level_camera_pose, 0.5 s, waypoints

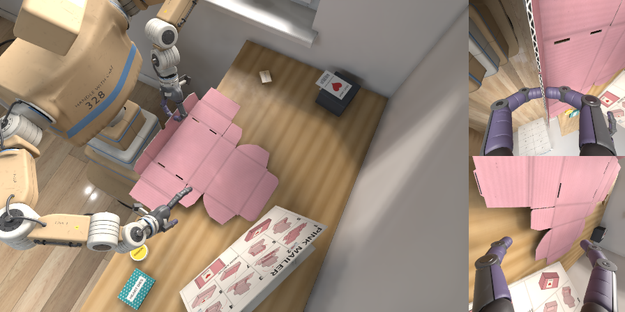R -160 1054 231, 44 74 51, 40 -67 63, 116, tips 0 -67 146, 0 65 147. L -198 1053 534, 2 89 -45, 79 -29 -54, 0, tips 0 4 129, 0 -10 130. Base. Camera 1152, 1 93 36, 100 -1 0
R460763308544574551540433563116t500500500i500500500 L451763383502589455579471446000t500500500i500500500 B500500500

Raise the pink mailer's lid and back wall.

R472766306547560565538420546087t500515500i500486500 L453755382495591458580479445000t500493495i500512492
